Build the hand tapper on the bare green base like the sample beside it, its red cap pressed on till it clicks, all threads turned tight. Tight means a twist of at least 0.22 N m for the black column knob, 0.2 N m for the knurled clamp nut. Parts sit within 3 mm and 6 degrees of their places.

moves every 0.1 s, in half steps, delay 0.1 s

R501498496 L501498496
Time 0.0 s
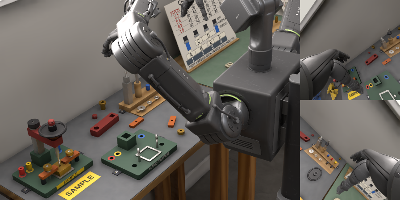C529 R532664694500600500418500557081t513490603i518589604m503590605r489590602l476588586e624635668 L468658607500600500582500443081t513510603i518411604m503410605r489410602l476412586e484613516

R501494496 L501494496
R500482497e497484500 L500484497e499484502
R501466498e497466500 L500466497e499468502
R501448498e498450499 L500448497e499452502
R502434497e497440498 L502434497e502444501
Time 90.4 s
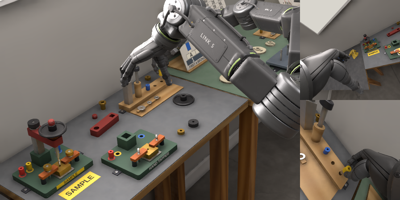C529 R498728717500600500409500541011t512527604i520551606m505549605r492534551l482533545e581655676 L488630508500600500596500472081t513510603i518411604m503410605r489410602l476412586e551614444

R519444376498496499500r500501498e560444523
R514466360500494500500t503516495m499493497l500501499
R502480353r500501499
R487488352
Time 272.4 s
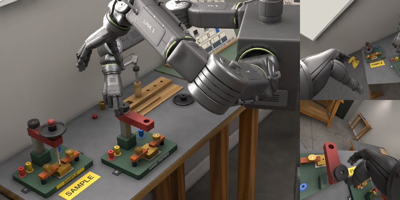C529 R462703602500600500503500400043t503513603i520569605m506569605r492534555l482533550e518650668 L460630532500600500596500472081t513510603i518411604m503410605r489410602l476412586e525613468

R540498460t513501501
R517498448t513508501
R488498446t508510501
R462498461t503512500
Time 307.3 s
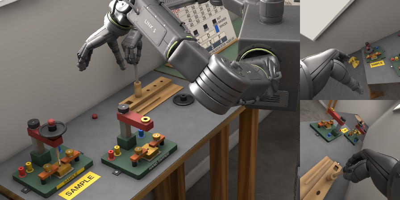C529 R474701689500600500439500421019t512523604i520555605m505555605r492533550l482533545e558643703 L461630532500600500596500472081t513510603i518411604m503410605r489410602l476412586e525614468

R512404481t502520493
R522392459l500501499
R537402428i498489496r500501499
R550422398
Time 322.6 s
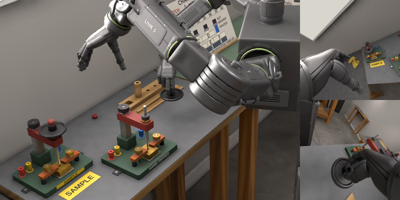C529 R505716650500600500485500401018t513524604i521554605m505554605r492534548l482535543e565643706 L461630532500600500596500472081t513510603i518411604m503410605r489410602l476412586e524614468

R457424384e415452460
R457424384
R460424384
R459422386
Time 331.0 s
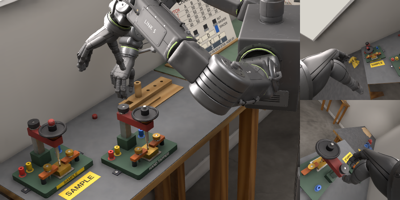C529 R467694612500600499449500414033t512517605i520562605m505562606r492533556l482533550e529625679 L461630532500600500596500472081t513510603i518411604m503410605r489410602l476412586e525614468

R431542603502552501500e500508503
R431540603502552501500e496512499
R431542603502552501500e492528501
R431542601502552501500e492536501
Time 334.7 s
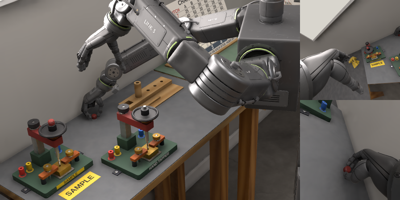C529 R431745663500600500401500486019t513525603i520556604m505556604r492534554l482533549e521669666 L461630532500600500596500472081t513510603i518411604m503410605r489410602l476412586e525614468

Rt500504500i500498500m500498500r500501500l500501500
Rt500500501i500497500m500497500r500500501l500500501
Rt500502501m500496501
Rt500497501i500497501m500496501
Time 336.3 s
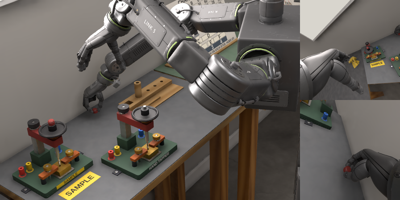C529 R434734658500600501401500485013t513526604i520552605m505551605r492534551l483533546e522655673 L461630532500600500596500472081t513510603i518411604m503410605r489410602l476412586e525614468

R574412403i498491497r500500498l500501498
R575414399499498502500r500501498
R575416399
R576416397
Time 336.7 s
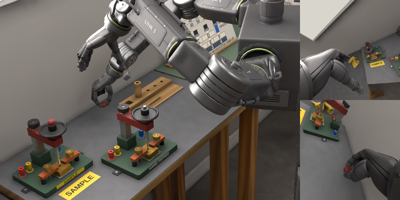C529 R445721643500600501401500485012t513526604i520552605m504551605r492534549l482534544e527643680 L461630532500600500596500472081t513510603i518411604m503410605r489410602l476412586e525614468

R576418397498496499500e507448500
R576418397e500446490
R575418399r499501499l500501499e495446481
R575418399e493448477
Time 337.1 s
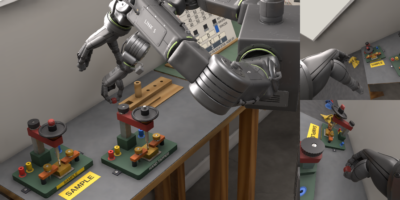C529 R456708627499600500401499483012t513526604i520552605m504551605r492534548l482534544e528635682 L461630532500600500596500472081t513510603i518411604m503410605r489410602l476412586e525614468

R576420397e489448469
R576420397500496500500e486448462
R578422398e484446452
R576428397
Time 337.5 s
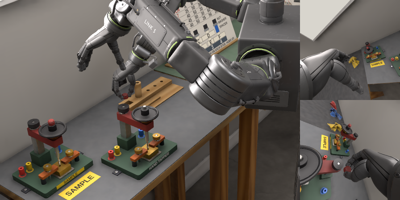C529 R468695611499600500402499483012t513526604i520552605m504551605r491535547l482535543e527627678 L461630532500600500596500472081t513510603i518411604m503410605r489410602l476412586e525614468

R575448401
R567474413500498497500
R549502436
R531520463498498499500
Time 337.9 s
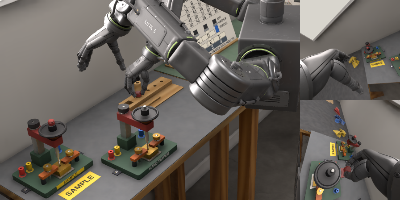C529 R479686595499600501402499481012t513526604i520552605m504551605r491535547l482535543e524620669 L461630532500600500596500472081t513510603i518411604m503410605r489410602l476412586e525614468

R515526484
R508522496t500511497i499493498m501495498r500501500
R504516501
hold
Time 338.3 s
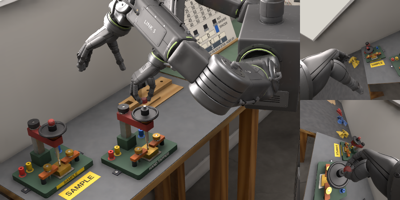C529 R482689590500600500402500481013t513526604i520552605m505551605r491535547l482535543e521622666 L461630532500600500596500472081t513510603i518411604m503410605r489410602l476412586e524614468

hold
hold
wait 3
R503500502
R502500504
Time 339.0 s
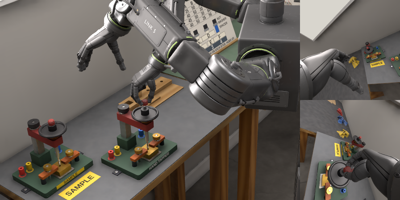C529 R482691590500600500402500481013t512525604i520551605m506551605r491536547l482535543e521623666 L461630532500600500596500472081t513510603i518411604m503410605r489410602l476412586e525614468

hold
Rt502512496i499494498
hold
hold
R503500500502500501500
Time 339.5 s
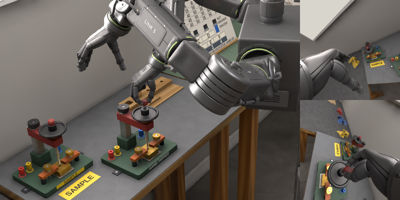C529 R482691591500600500402500481013t512525604i520551605m506551605r491536547l482535543e521623666 L461630532500600500596500472081t513510603i518411604m503410605r489410602l476412586e525614468

hold
R503502500502500504500
R502504501
R503506502
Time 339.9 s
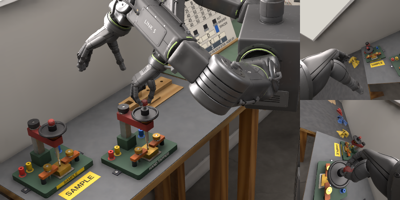C529 R482691590499600501402499480013t513525604i520551605m506551605r491536547l482535543e521623666 L461630532500600500596500472081t513510603i518411604m503410605r489410602l476412586e525614468

R502506501
R503506502e500496497
R502508501e498500496
R503508502t502512497m499494497
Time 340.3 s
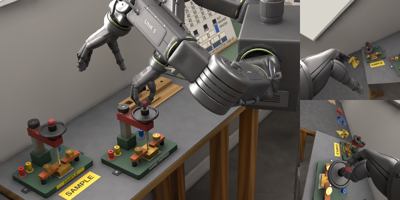C529 R482692591498600501402498481013t513525604i520551605m506551605r491536547l482535543e520623665 L461630532500600500596500472081t513510603i518411604m503410605r489410602l476412586e524614468

R502510501
R503510502
R502510501
R503508502
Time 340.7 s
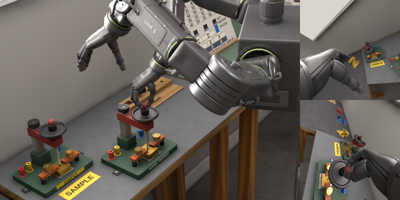C529 R482694591498600501402498481013t513525604i520551605m505550604r491536547l482535543e520624665 L461630532500600500596500472081t513510603i518411604m503410605r489410602l476412586e525614468

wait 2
Rt501514496i499493498
Rt501516495i499492497m500493497
Rt501517495i499491497
Rt501513496i499493498m500494498
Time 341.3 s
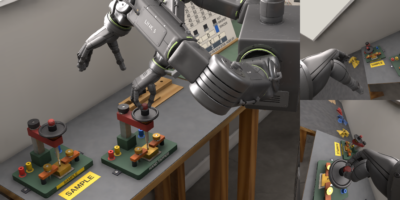C529 R482695591498600501402498480013t513526604i520551605m505550604r491536547l482535543e520624665 L461630532500600500596500472081t513510603i518411604m503410605r489410602l476412586e524614468

Rt500504499i499498499m500498499
Rt500499500i500501500m500501500
Rt500499500i500502500m500501500
Rt500498500i500502500m500502500
Rt500498500i500502500m500503500
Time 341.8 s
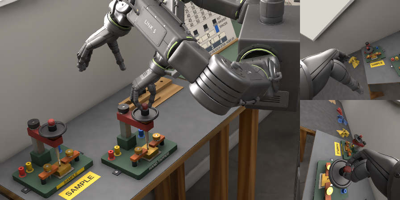C529 R482695591498600501402498481016t513524605i520553605m505552605r491536547l482535543e520624665 L461630532500600500596500472081t513510603i518411604m503410605r489410602l476412586e524614468

Rt500494500i500506500m500507500r500499501l500500501
Rt500496500r500499504l501498502
Rr500499503l500498504
Rm500502501r500499506l500499503
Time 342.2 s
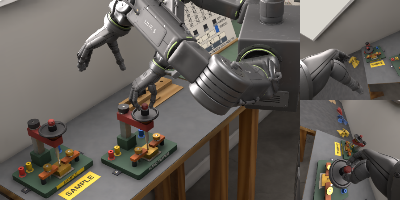C529 R482695591498600501402498481027t513519605i520559605m505558605r491535550l482534544e520625665 L461630532500600500596500472081t513510603i518411604m503410605r489410602l476412586e525614468

R502498501
R502488501500500497500l501500501
R502476501498500496500r500500502l501500501
R502470501l500500501
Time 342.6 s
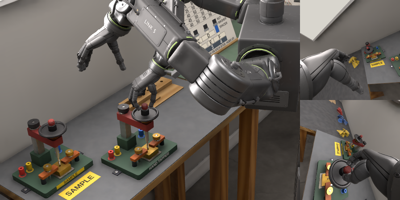C529 R482694591499600501402499481028t513519605i520559605m505560606r491534554l482533547e520624665 L461630532500600500596500472081t513510603i518411604m503410605r489410602l476412586e525614468

R502472504l500500501
R502480504l500500501
Rl500500501
Rl500500501
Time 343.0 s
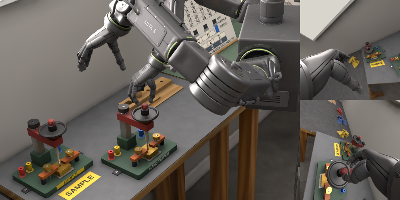C529 R482690591500600500402500481028t513519605i520559605m505560606r492534555l482533548e521622666 L461630532500600500596500472081t513510603i518411604m503410605r489410602l476412586e525614468

Rt500503500i500498500m500497500l500500502
Rt500505500i500495500m500494500
Rt500505500
Rt500505500i500495500m500494500
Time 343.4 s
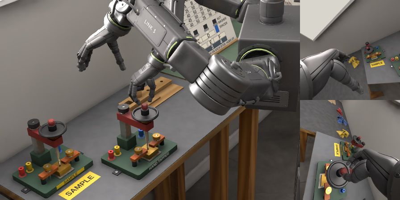C529 R482690591500600500402500481021t513522605i520556605m505556606r492534555l482533550e521622666 L461630532500600500596500472081t513510603i518411604m503410605r489410602l476412586e525614468

Rt500504500i500495500m500494500
Rt500504500i500495500m500494500
Rt500504500i500495500m500494500
Rt500505500i500495500m500494500
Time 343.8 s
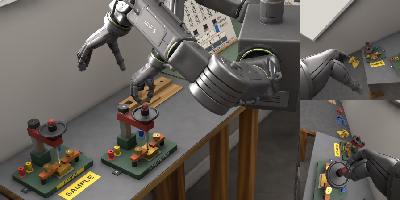C529 R482690591500600500402500481010t513527605i520550605m505548606r492534555l482533550e521622666 L461630532500600500596500472081t513510603i518411604m503410605r489410602l476412586e525614468

Rt499505500i500495500m500494500
Rt499505500i500495500m500496499
Rt500505500i500495500
Ri499498500
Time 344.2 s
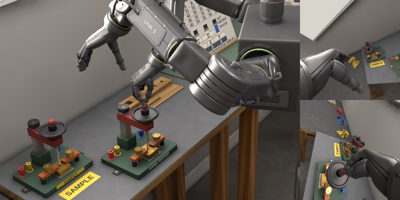C529 R482690591500600500402500481000t512533605i521545606m505542605r492534555l482533550e521622666 L461630532500600500596500472081t513510603i518411604m503410605r489410602l476412586e525614468

Rt501507497i498496498m500496498r500500499l501500499
Rt501513495i498493497m500493497r500500498l501500498
Rt502515494i499494497r500500497
Rt501507498i500498499m500498499l501500498
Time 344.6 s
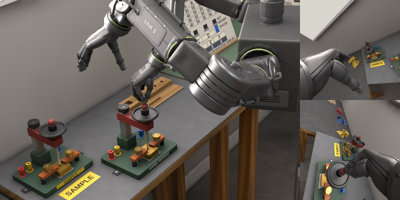C529 R482690591500600500402500481000t512535604i519540605m506541605r492534554l482533549e521622666 L461630532500600500596500472081t513510603i518411604m503410605r489410602l476412586e525614468

Rt501504499i500501500m499499499r500500498l500500498
R503500500t500503499m499500500r500500498l500500498
R503504500r500501499l500501499
R503510500t500504498
R503514500m500499499
R502516501t501505498m500498499
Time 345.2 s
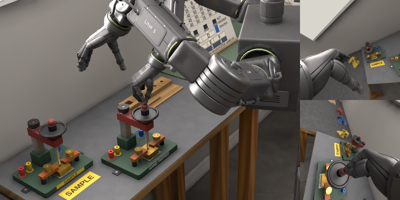C529 R482691591500600500402500481000t512534604i519540605m505542605r492534551l482534546e521622666 L461630532500600500596500472081t513510603i518411604m503410605r489410602l476412586e525614468

R503520502t501509498i500499500m500495499
R503524502t501509497
R502526504t502510497
hold
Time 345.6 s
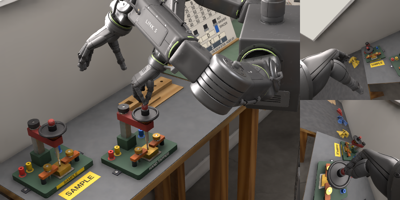C529 R482692590499600500402499480000t512533605i519539604m505539604r492535551l482534546e521623666 L461630532500600500596500472081t513510603i518411604m503410605r489410602l476412586e524614468

hold
hold
R502514504
R502506504e500496497
R502496504e502490497
